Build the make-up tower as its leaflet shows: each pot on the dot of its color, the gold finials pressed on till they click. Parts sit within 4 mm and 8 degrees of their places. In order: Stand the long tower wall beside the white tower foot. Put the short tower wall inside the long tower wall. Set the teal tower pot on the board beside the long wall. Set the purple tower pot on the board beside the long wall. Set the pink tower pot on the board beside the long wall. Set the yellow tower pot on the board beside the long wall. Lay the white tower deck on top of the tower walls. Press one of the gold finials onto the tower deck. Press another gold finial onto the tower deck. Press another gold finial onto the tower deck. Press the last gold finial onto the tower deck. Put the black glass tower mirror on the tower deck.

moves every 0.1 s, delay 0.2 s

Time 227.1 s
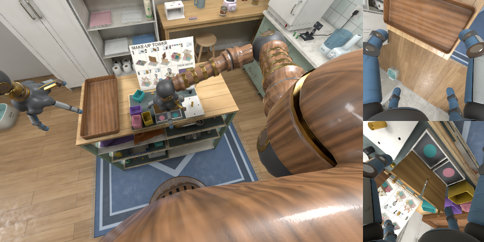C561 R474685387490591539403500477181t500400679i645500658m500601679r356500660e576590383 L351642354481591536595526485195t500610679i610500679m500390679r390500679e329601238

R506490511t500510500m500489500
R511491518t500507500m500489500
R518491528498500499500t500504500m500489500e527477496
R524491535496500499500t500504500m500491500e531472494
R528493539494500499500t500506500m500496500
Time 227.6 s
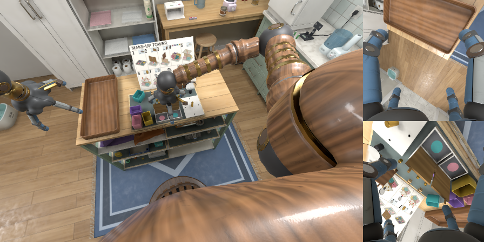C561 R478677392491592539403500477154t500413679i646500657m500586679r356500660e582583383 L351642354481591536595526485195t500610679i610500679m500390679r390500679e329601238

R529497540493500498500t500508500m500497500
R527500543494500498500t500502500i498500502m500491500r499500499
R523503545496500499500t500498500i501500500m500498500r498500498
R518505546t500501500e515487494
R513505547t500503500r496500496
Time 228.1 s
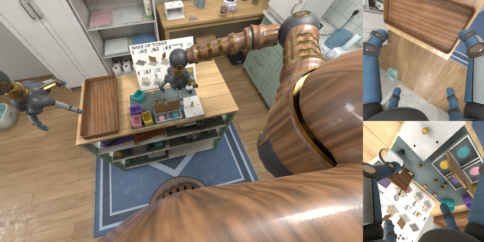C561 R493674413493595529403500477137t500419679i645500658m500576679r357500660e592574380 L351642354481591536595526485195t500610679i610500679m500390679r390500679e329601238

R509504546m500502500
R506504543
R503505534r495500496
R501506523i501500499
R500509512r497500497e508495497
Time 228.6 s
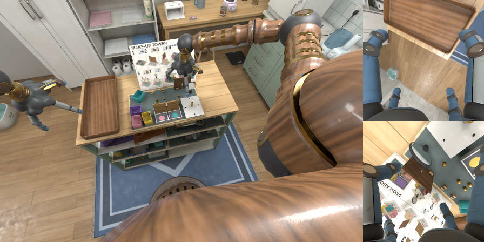C561 R499676436493596528403500477137t500421679i645500658m500578679r357500660e590575381 L351642354481591536595526485195t500610679i610500679m500390679r390500679e329601238

R500512505e511494496
R500509502e511495496
hold
hold
hold
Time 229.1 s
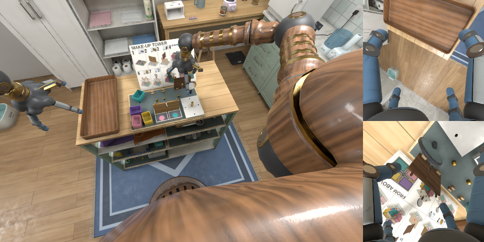C561 R499680440493596528403500477137t500421679i645500659m500578679r354500657e588577381 L351642354481591536595526485195t500610679i610500679m500390679r390500679e329601238

R499510502
R499518502
R499522501500501500500
R499521502t500502500m500498500
R500518502t500504500m500496500
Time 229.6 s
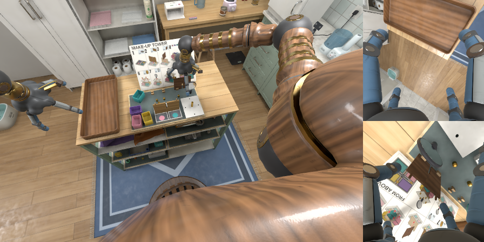C561 R499684440493596528403500477137t500421679i645500659m500578679r354500657e587581381 L351642354481591536595526485195t500610679i610500679m500390679r390500679e329602238

R500515501
R500509502t500503500m500495500
Rt500504500m500495500r501500501
R499503502t500504500m500495500
Rt500504500m500495500
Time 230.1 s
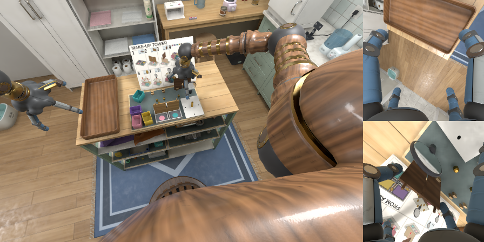C561 R499691440493595529403500478128t500425679i645500659m500573679r353500656e586584381 L351642354481591536595526485195t500610679i610500679m500390679r390500679e329602238

Rt500504500m500495500
Rt500504500m500495500
Rt500504499i501500499m500494499r502500502
Rt500513498i498500502m500481497r507500506
Rt500522496i494500505m500468493
Rt500524495i491500507m500465491r507500506
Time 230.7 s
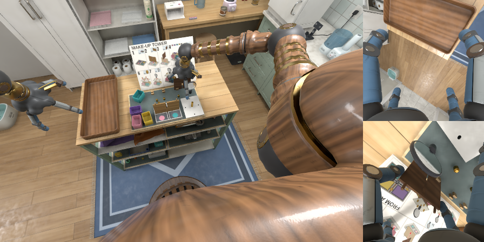C561 R499691440493595529402500478119t500430679i644500659m500568679r353500657e586584381 L351642354481591536595526485195t500610679i610500679m500390679r390500679e329602238

R500497502t500526495i490500507m500464491r508500506
R500487502i493500505m500464491r508500506e514480498
R499477502499497499500r508500506e516472498
R499471501498493499500i501500499r508500505e516469498
R497467496497487498500r508500505
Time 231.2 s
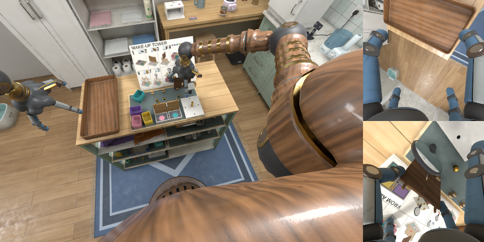C561 R499686440493595529403500477116t500432679i628500672m500567679r364500665e587580381 L351642354481591536595526485195t500610679i610500679m500390679r390500679e329601237

R494462491497480498500i502500498r508500505
R492463486497476498500r508500505
R491467482497474498500r509500505e519464493 Le499499487
R490474478497474498500r508500504e518469492
R489481474497474499500e519476491
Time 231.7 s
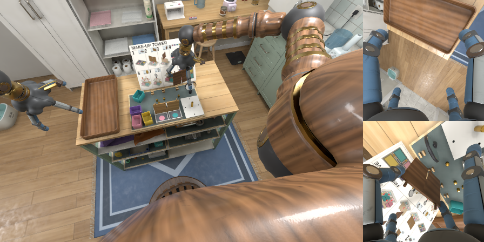C561 R496667434488597522416502446116t500432679i623500675m500567679r376500673e591565381 L351642354481591536595526485195t500610679i610500679m500390679r390500679e329602238

R488487472497474500500r505500502e518482491
R487491472498474500500e516485492
R486495471498474501500e513489493
R485496471498474502500
R485498470499474502500
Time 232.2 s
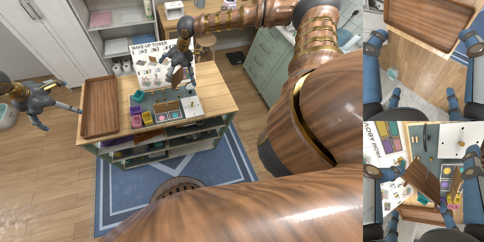C561 R490657418481598511453501412116t500432679i623500675m500567679r384500677e593560380 L351642354481591536595526485195t500610679i610500679m500390679r390500679e329602238

R484499468499474502500
R482500466499475503500e508495496
R481501465500476504500e508496496
R482502467500479504500e506496497
R485504473500484503500e507498497
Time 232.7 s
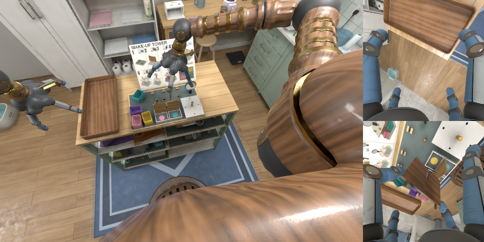C561 R480655399475597499500499400116t500432679i623500675m500567679r384500677e593562380 L351642354481591536595526485195t500610679i610500679m500390679r390500679e329602238

R490506483500490502500
R495510493
R498509500499499501500
R500506502
hold
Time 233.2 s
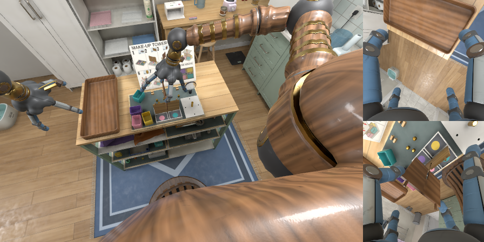C561 R474658388472596494522501402116t500432679i623500675m500567679r384500677e591566381 L351642354481591536595526485195t500610679i610500679m500390679r390500679e329602238

R500502502500500500500
hold
R499502501500500499500
R499503500499499497500
R499504501499499497500
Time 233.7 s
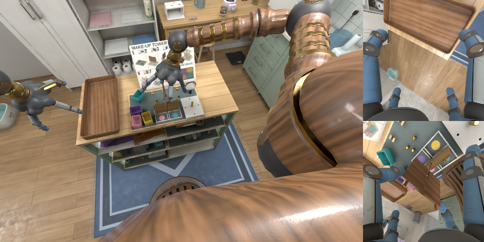C561 R474659387472596494522500403116t500432679i623500675m500567679r384500677e591566381 L351642354481591536595526485195t500610679i610500679m500390679r390500679e329602238

R499505502
R500507502
R500509502
R500509502
R500507503
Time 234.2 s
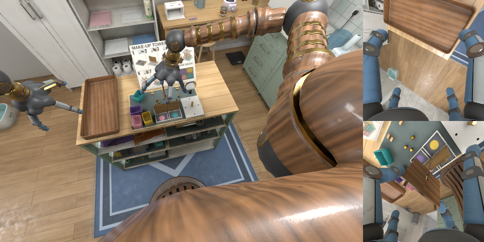C561 R474660387474596493523499403116t500431679i623500675m498567678r384500677e589566382 L351642354481591536595526485195t500610679i610500679m500390679r390500679e329602238

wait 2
Ri506500496m503464491
R500503502
R500500502
R499498503
hold
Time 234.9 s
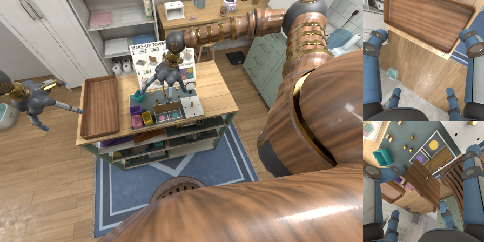C561 R474660387474596492523499403116t500431679i623500675m500567678r384500677e589566382 L351642354481591536595526485195t500610679i610500679m500390679r390500679e329602238

hold
hold
R501501496504501500500
R502501491507502500500e512480495
R501501493505501500500m498464491
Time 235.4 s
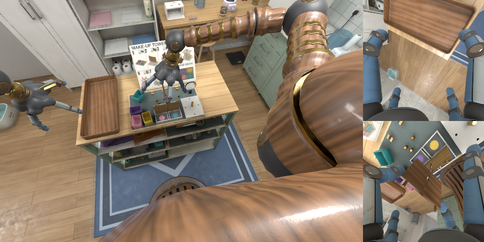C561 R474659387474596494523500403116t500431679i624500674m502567678r384500677e589565381 L351642354481591536595526485195t500610679i610500679m500390679r390500679e329602238

R500503499502500500500
R499506502
R500507502
hold
R500502502
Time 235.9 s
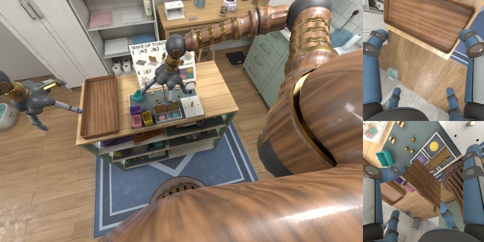C561 R475660384474597500522506403116t500431679i624500674m500567679r384500677e590563382 L351642354481591536595526485195t500610679i610500679m500390679r390500679e329601238

hold
hold
R499505504501500499500
R498509506502499498500
R498514504502499498500
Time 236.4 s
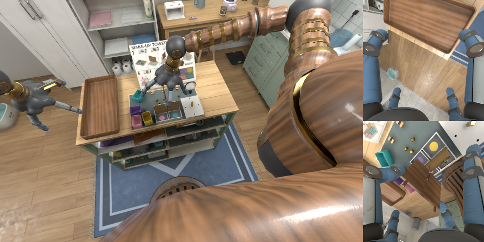C561 R475660384474597501522506403116t500431679i624500674m500567679r384500677e589563382 L351642354481591536595526485195t500610679i610500679m500390679r390500679e329602238

R498517500503500497500
R499519500
R500518501
R500517502m501464491
R500515502
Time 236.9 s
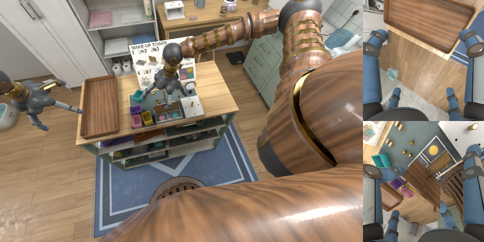C561 R474668385478597504522509403116t500431679i624500674m500567679r384500677e585567383 L351642354481591536595526485195t500610679i610500679m500390679r390500679e329601238

R500511502
R500508502
R500506503498500502500
R501505505496500503500e516496494
R502505505497500502500
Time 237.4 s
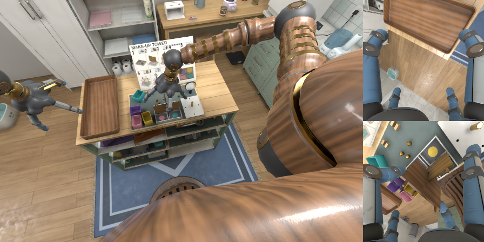C561 R474673385478597504522509403116t500431679i624500674m500567678r384500677e586571383 L351642354481591536595526485195t500610679i610500679m500390679r390500679e329602238

hold
R500505502
hold
R500504502
R501498502
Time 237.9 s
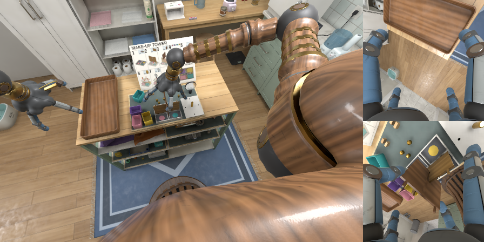C561 R474674386475597501522507403116t500431679i624500674m500567678r384500677e587571383 L351642354481591536595526485195t500610679i610500679m500390679r390500679e329602238

R501489502
R500477502
R500470502
R500480501
hold
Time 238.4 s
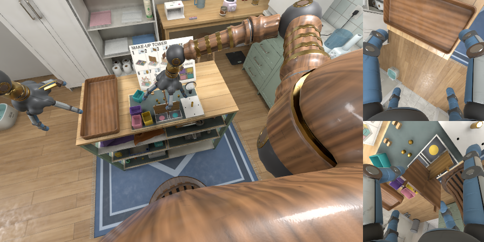C561 R475666386475597501522507403116t500431679i624500674m501567679r384500677e588565382 L351642354481591536595526485195t500610679i610500679m500390679r390500679e329602238

hold
hold
hold
hold
R500505500500500501500
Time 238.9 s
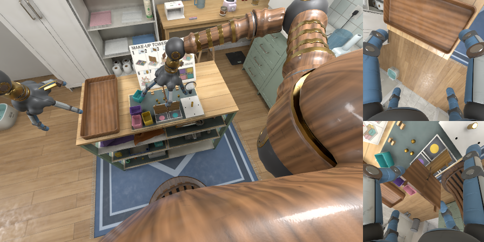C561 R475663386475597501522507403116t500431679i624500674m501567679r384500677e588565382 L351642354481591536595526485195t500610679i610500679m500390679r390500679e329602238

R501508500500500502500
R502510500500500503500e516498493
R502510500501500504500
R501514501
R500517501
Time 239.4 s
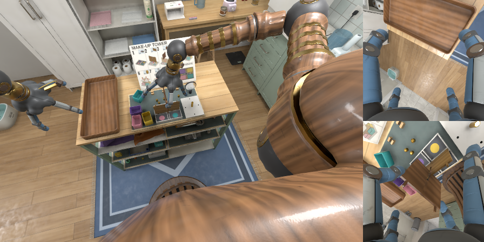C561 R475665385472596501522508403116t500431679i624500674m501567678r384500677e591567381 L351642354481591536595526485195t500610679i610500679m500390679r390500679e329602238

R500517501
R500515502
R499511502
R499508502
R499506503499500497500
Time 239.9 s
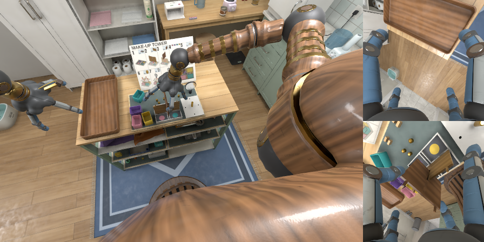C561 R475673385470595502522509403116t500431679i624500674m501567678r384500677e591572380 L351642354481591536595526485195t500610679i610500679m500390679r390500679e329602238

R498504504498500495500
R497502504
Rm498464491
R500502502500500499500
hold
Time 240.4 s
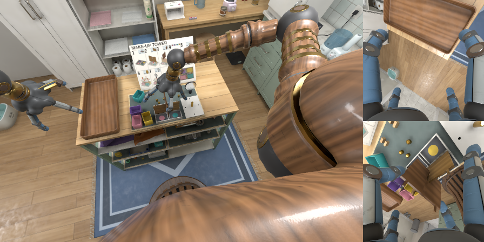C561 R475674385474597500522506403116t500431679i624500674m501567678r384500677e588572382 L351642354481591536595526485195t500610679i610500679m500390679r390500679e329602238

hold
R499510503
R499519504
R499522505500499501500m501464491
R500521505e506503497
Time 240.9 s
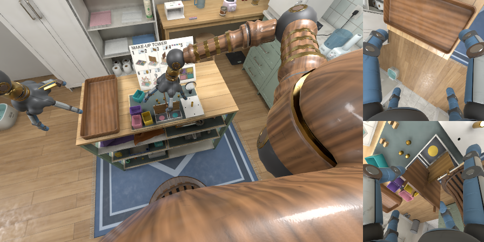C561 R474677386475597500522506403116t500431679i624500674m499567678r384500677e586574382 L351642354481591536595526485195t500610679i610500679m500390679r390500679e329602238

R500514504e507500497
R500508503e509497497
R500506502
R500506501
R500505502
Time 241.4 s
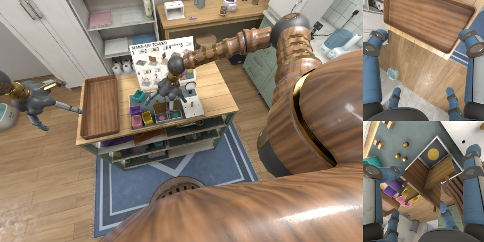C561 R474684387474597500523506403116t500431679i624500674m500567679r384500677e585578382 L351642354481591536595526485195t500610679i610500679m500390679r390500679e329602238

hold
hold
hold
R499506501499500500500
R499509501
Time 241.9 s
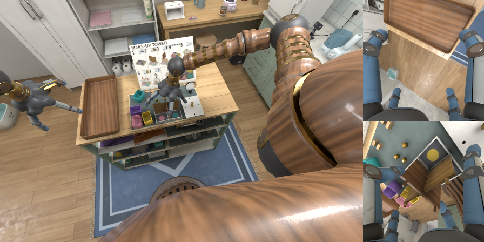C561 R474685387474597500523506403116t500431679i624500674m500567679r384500677e585578382 L351642354481591536595526485195t500610679i610500679m500390679r390500679e329602238

R500507501
hold
R500503502499500500500
R500503502
hold
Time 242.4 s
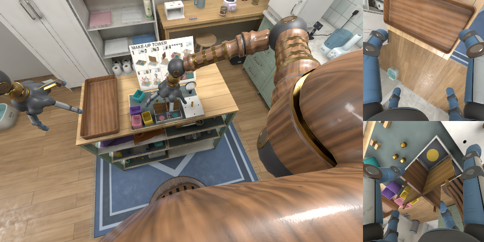C561 R474687387474597500523506403116t500431679i624500674m500567678r384500677e585580382 L351642354481591536595526485195t500610679i610500679m500390679r390500679e329602238

Rt500520497m500470494
Rt500514499i503500498m500475497r501500501
Rt500496504i499500500m500498504r503500501
Rt500473504i495500502m500526504r505500502
Rt500462500i490500503m500539500r505500502
Rt500470497m500534497r503500501
Rt500484496m500523495
